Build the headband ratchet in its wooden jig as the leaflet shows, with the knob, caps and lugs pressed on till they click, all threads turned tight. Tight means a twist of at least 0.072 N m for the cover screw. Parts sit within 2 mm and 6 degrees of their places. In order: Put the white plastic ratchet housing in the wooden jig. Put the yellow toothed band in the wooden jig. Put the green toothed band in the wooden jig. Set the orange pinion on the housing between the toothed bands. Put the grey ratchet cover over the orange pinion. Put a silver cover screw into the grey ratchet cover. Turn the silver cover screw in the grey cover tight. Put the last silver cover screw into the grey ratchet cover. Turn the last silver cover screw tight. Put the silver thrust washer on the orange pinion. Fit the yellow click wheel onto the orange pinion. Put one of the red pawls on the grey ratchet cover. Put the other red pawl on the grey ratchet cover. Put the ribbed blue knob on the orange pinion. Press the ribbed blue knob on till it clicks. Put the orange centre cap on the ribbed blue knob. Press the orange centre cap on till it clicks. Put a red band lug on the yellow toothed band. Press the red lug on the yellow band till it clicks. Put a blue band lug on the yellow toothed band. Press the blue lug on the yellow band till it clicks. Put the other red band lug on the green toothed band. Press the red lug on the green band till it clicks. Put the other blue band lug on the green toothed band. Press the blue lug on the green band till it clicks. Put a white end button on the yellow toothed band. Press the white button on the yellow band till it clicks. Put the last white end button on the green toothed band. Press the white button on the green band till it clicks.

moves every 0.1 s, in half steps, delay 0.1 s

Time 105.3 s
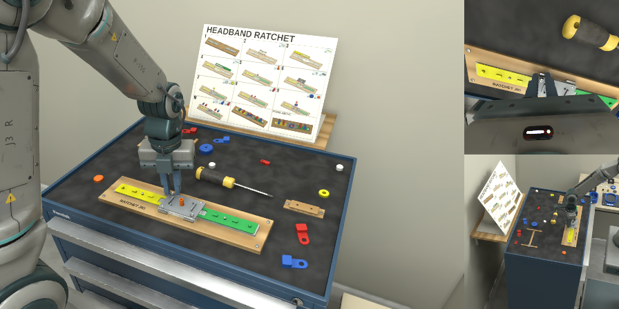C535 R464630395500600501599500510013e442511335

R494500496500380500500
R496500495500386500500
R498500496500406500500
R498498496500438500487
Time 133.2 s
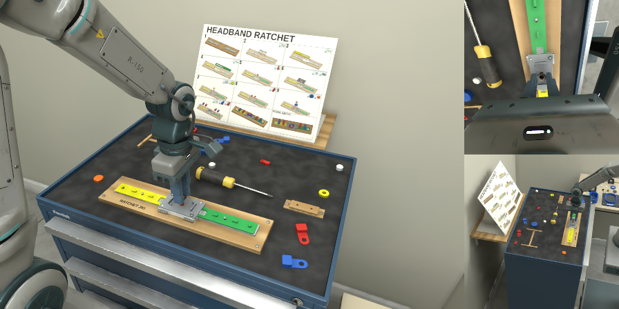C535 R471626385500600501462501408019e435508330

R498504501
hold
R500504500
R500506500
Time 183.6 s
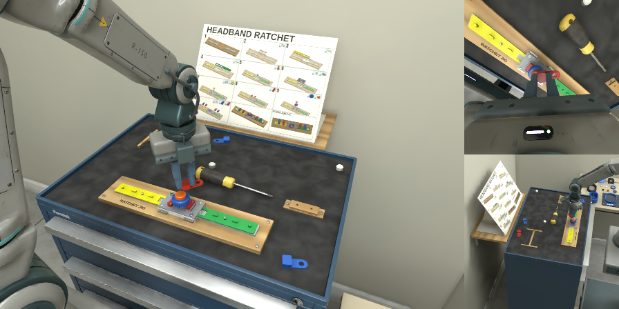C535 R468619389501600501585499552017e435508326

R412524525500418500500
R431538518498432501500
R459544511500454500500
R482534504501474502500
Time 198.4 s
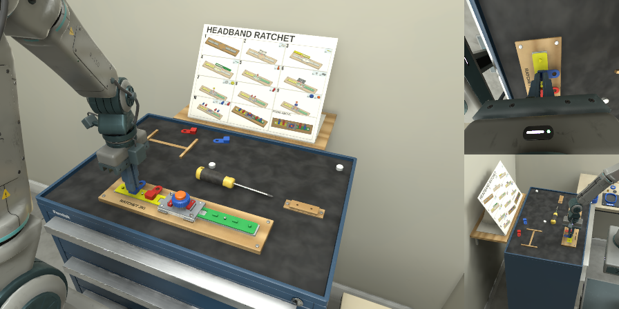C535 R441629397501600502539498592005e435509335

R500536500
R502502504
hold
hold
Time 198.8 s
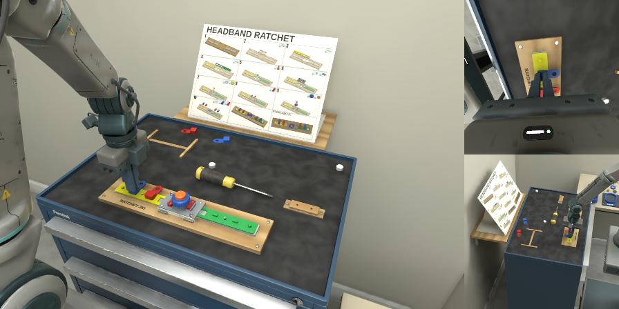C535 R441629398501600501539499592005e435510335

R498502496
hold
R501494506500504500500
R508478521500512500500
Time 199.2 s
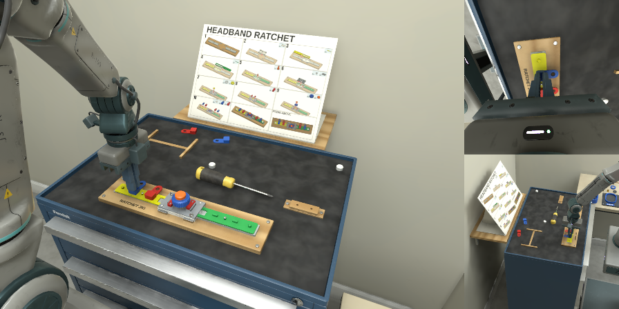C535 R441629398501600501539499592005e435510335

R517474549500526500500
R530486581500540500500
R536498602500546500527
R539502608500550500500
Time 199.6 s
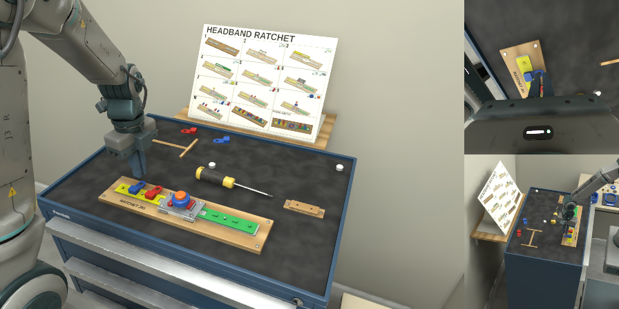C535 R444625408501600501555499583005e437512340

R539500608502552499500
R539500608502552499500
R539500608502550499500
R539500608502550499500
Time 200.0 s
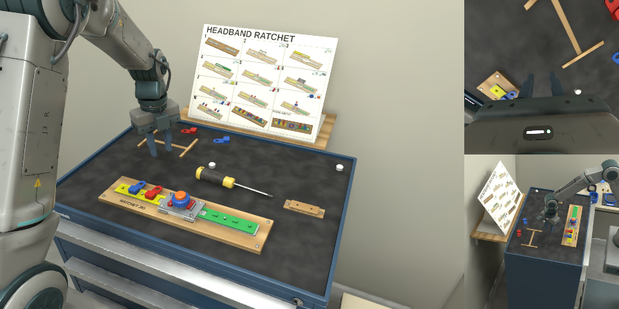C535 R453625432501600501583499556032e442520358

R539500608503552501500
R537500609503552501500
R537502604502550499500
R535504599502546499500
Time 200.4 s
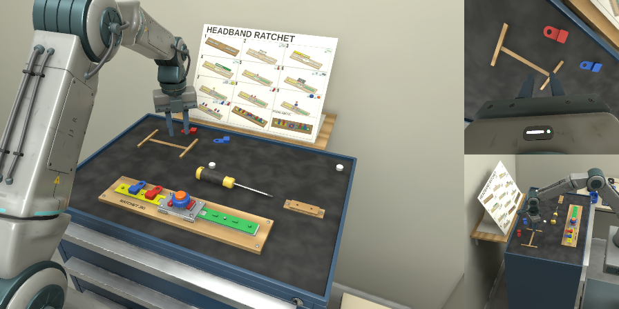C535 R462625459501600501599499516032e445539380

R527512578502538499500
R518524551502526499500
R509524527502516499500
hold
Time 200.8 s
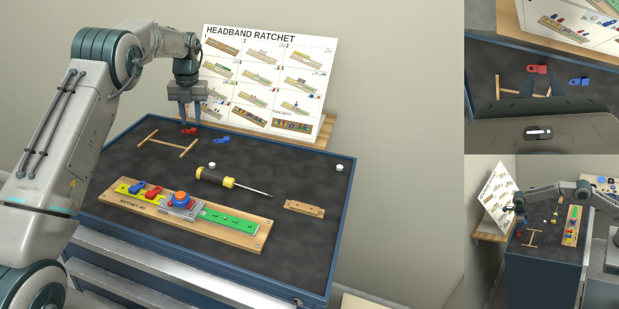C535 R467628472501600500600499492032e447551389

R501502502
hold
hold
R501510497501502502500
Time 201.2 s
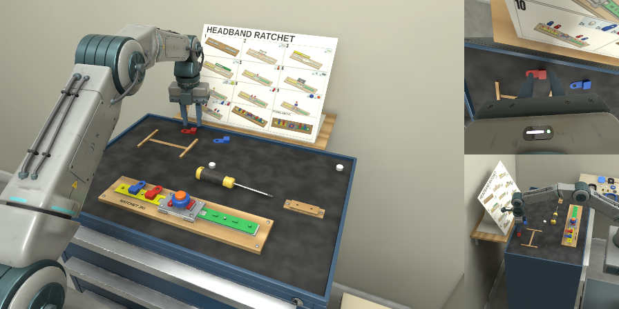C535 R468630474501600501599499489032e447553390

R502518495501504502500
R502520495500504500500
R501516497
R500512500
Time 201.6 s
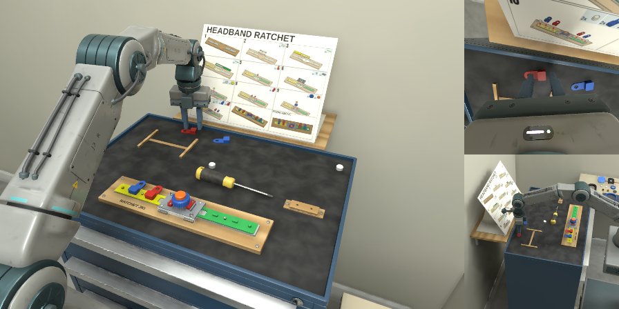C535 R468633473501600501599499486032e447553390

R502508499
hold
R500500500
hold
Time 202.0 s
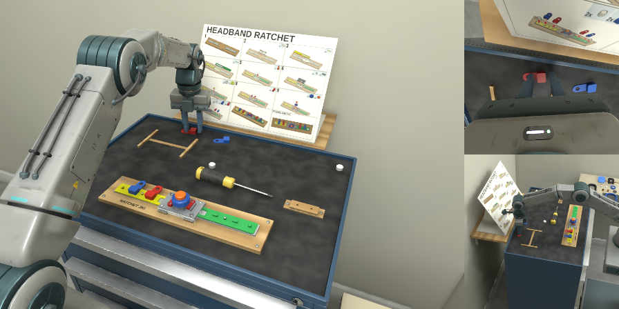C535 R468635473501600501599499486032e447554390

hold
R500500500500500500468
hold
hold
hold
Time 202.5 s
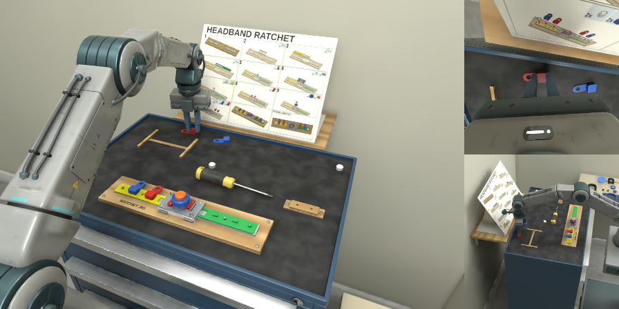C535 R468635473501600501599499486017e447554390

R499496498
R501476493501504502500
R505454482501512502500
R512446452500530500500
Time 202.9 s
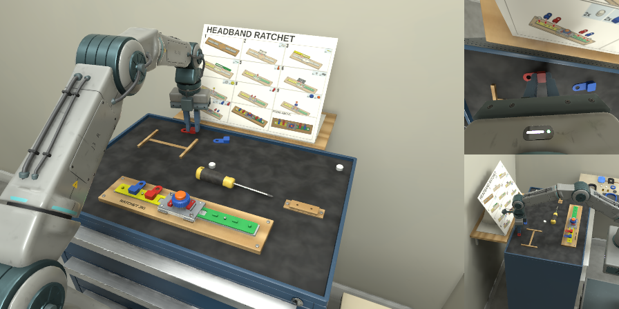C535 R468633473500600501599500485017e447552389

R520454422500546500500
R523470400500554500500
R525488392500558500500
R525498392499558503500
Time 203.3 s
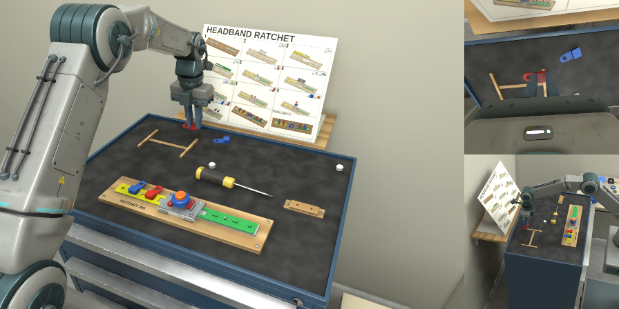C535 R472623454501600502587500451017e445533374

R527500391498558501500
R528500389498558501500
R526498389500556500500
R525498392500556500500
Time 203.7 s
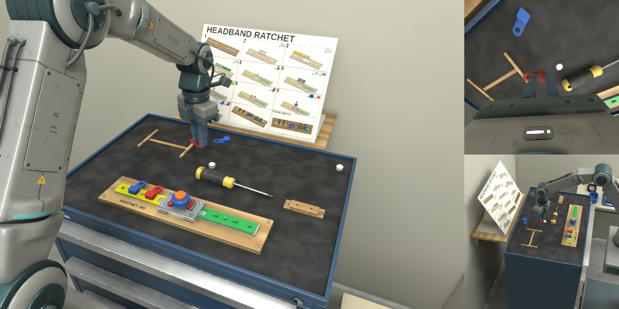C535 R478624430500600501558501419017e442521360

R525500392498558501500
R525500390498558501500
R527500391500558500500
R527500391500556500500
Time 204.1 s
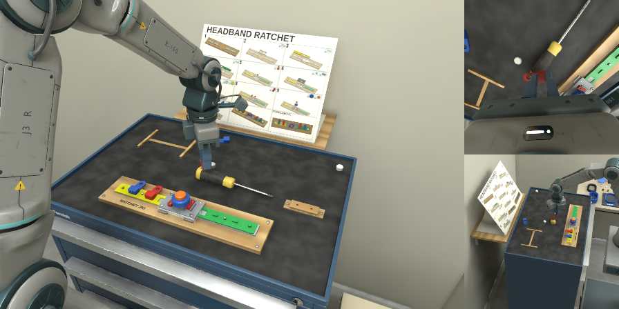C535 R483624410500600501523501403017e441516350

R525500392498556501500
R524500397498554501500
R523502409500548500500
R517514434500536500500
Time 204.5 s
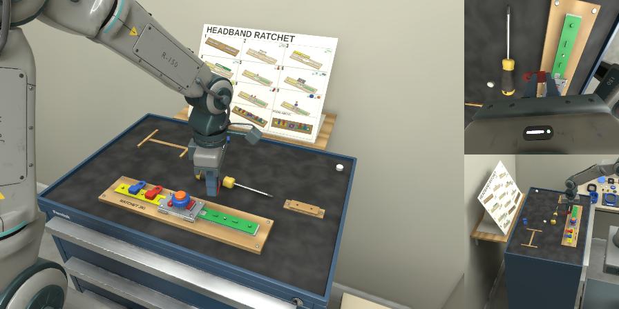C535 R489624384500600501476501403017e439510335

R509522460500524500500
R504518485498512501500
hold
R500500500499500498500
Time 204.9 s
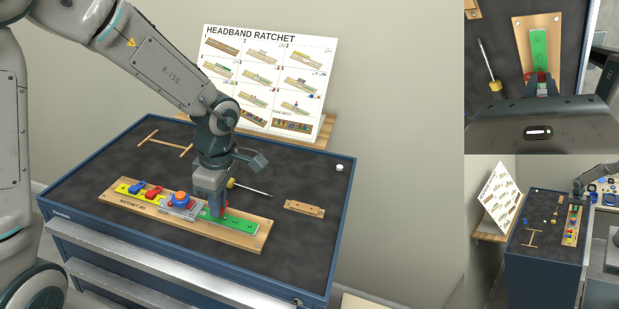C535 R491627376500600501461501408017e440510335

hold
hold
R497500504
R491502504501500502500
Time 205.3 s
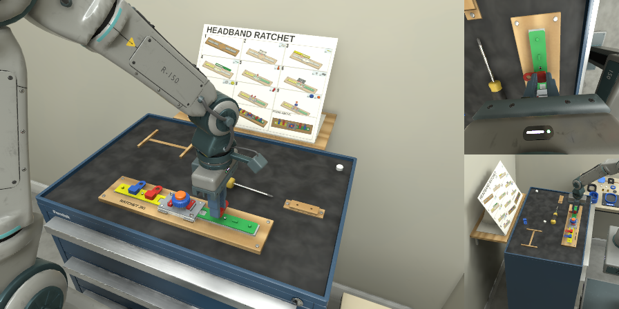C535 R491627376501600501462501408017e440510335

R491502504
R495504503
R496506502
R498506501
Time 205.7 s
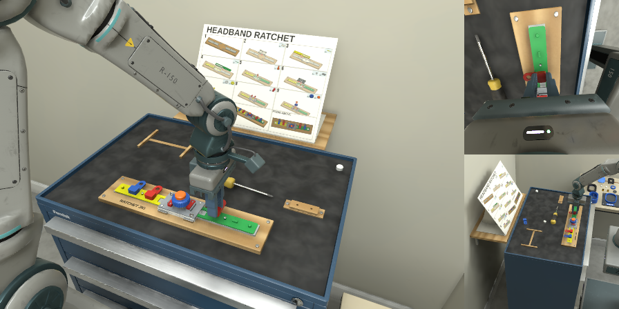C535 R489628377500600501461501408017e439510335

R500506500
R500508500
R500508500
R500506500
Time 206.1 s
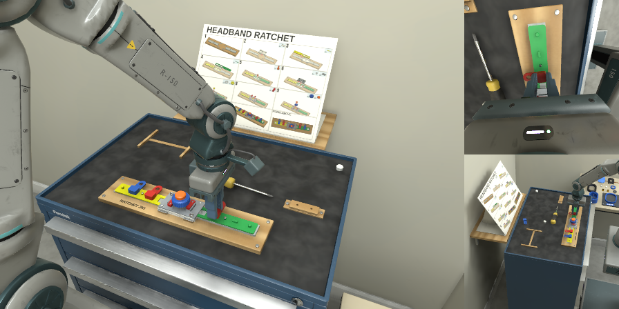C535 R489630377500600501462501408017e440511336

hold
hold
R500502500500500500510
R500502500500500500507
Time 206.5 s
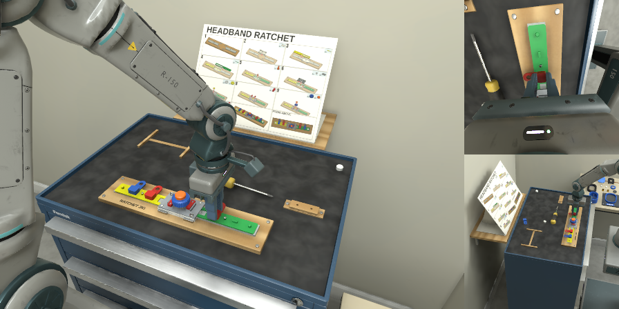C535 R489630377500600501462501408020e440511337

hold
hold
R500494500
R500486500
